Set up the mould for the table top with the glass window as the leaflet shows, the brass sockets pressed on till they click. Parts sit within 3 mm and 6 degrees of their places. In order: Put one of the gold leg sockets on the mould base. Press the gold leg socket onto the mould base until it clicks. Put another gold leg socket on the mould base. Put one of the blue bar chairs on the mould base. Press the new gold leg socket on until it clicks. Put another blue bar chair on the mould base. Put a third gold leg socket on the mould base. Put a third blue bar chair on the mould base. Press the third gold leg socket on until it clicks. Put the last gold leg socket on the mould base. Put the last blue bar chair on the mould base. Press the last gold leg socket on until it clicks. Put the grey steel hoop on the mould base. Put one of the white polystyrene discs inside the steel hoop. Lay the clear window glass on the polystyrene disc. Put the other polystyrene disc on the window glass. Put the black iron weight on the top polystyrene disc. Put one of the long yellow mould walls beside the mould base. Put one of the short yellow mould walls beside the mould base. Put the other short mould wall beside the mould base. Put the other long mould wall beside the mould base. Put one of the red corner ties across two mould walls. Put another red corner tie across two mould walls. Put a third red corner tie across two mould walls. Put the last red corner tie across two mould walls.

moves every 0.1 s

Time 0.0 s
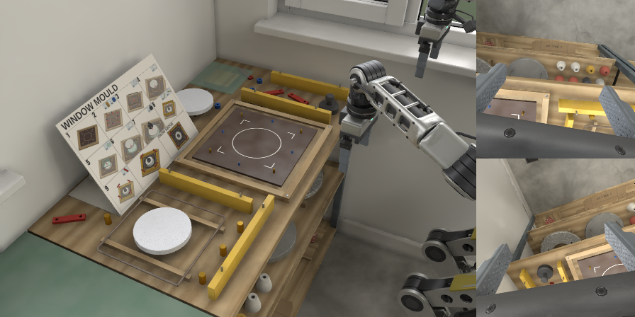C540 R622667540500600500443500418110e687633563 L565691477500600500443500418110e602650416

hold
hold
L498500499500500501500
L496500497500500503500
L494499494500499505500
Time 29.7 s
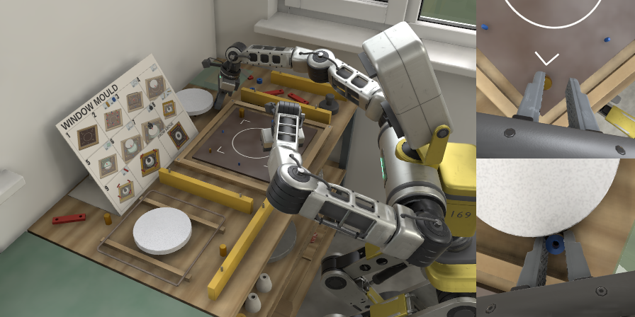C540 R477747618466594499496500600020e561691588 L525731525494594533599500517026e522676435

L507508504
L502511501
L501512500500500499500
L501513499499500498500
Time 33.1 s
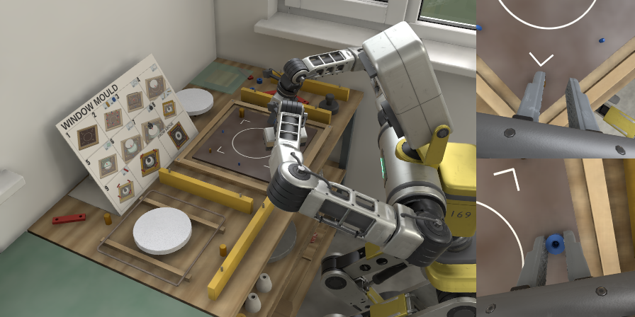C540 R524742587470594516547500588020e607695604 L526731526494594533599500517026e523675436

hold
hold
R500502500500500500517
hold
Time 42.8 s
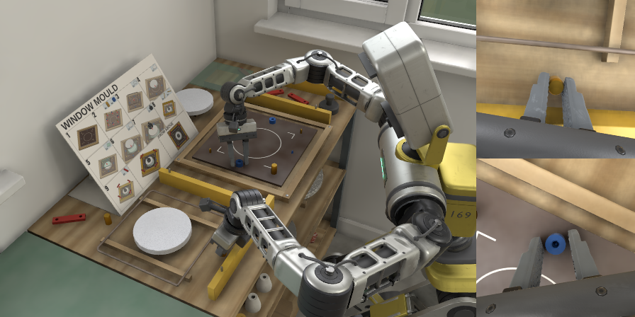C540 R496742532506594467401500483031e557690584 L484744452472594519558501581017e532684378

R500481500 L500484500e502491501
R500470500 L500474500e504487500
R500466500 L500468500e504486501
R500473500 L500466500
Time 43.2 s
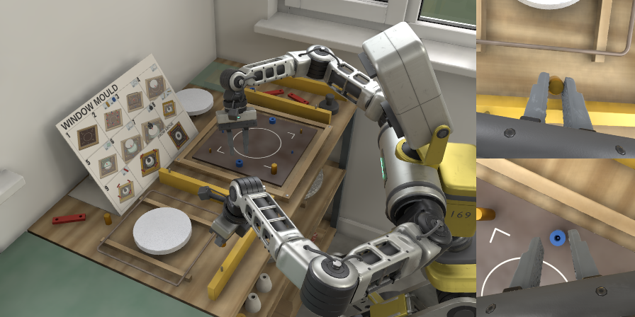C540 R496730532506594467401500483031e557686583 L484733452472594520558501581017e533680378

R500487500 L500468500
L500478500
L500490500
R500500500
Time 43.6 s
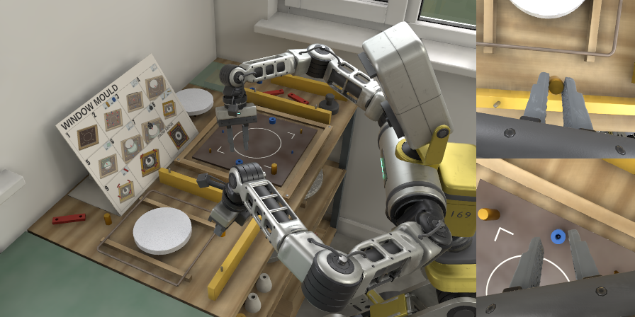C540 R496728532506594467401500483031e557684583 L484725452472594520558501581017e534676378

L500500500
hold
B500500496
B500500484
B500500467
R501500501500501500500 L500500502 B500500450
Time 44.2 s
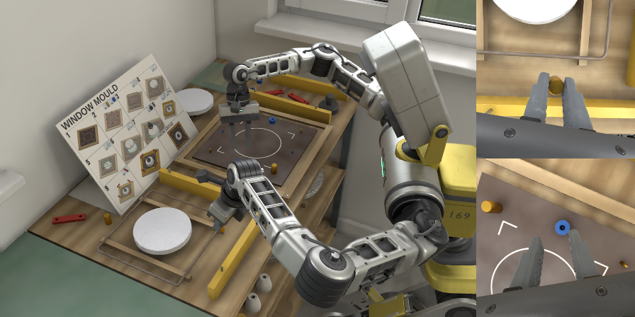C540 R499728537504594467401500488031e562684585 L483726458473594521562500579017e530676382

R501500502 B500500439
B500500433
B500500433
B500500439
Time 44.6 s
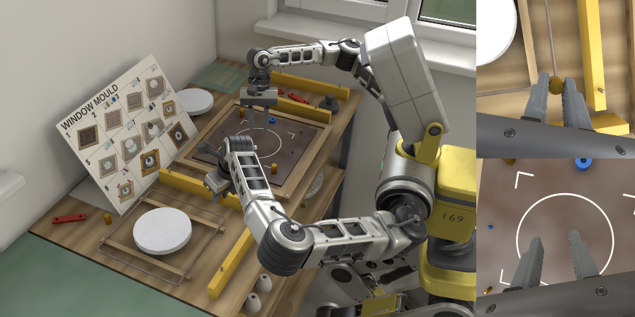C540 R513728558497594467400500507031e584684593 L483726483477594525576501566017e514676399

B500500450
B500500465
B500500482
R499500499 L500500499
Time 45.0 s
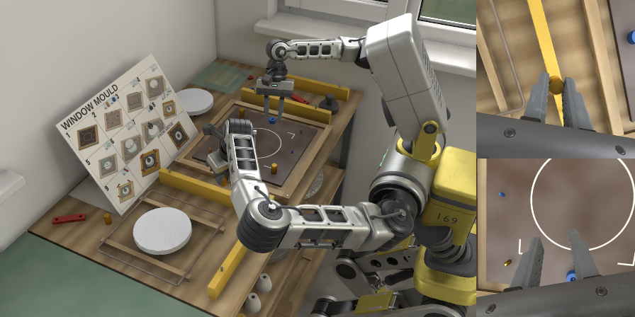C540 R523728568494594467402500519031e598684595 L485726497480594528582501557017e506676411

R499500498 L500500498
hold
hold
hold
